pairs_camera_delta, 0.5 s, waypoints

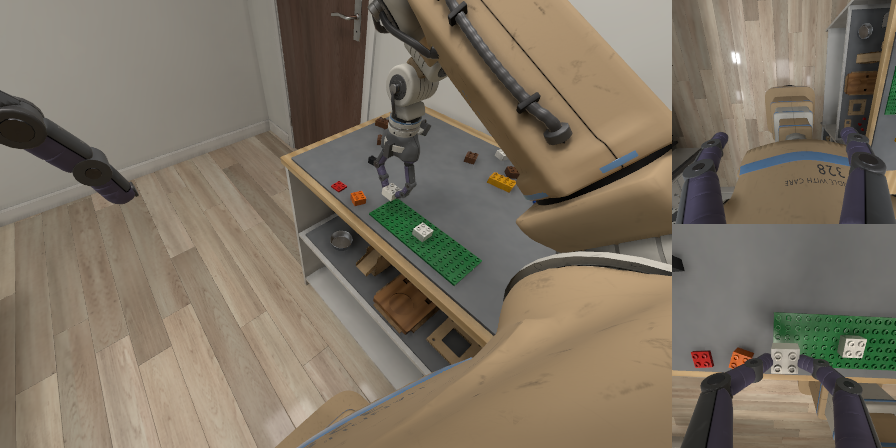R 131 -85 650, 0 67 75, 62 59 -53, 24, tips 0 -20 145, 0 21 146. L -199 9 144, 0 67 74, 79 -46 41, 126, tips 0 75 146, 0 -74 147. Base. Head -38 48. Camera 512, 0 -67 -74

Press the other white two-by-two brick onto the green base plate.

R: position x=-2 y=-1 z=+2 rotation rx=-0.5 ry=+0.1 rz=-0.1 grip=-15 thumb thumb_x=+0 thumb_y=+31 thumb_z=-17 index index_x=+0 index_y=-46 index_z=-29 | L: position x=-2 y=-1 z=+2 rotation rx=+0.0 ry=+0.0 rz=-0.1 | base forward=-10 left=+0 turn_left=+0.0
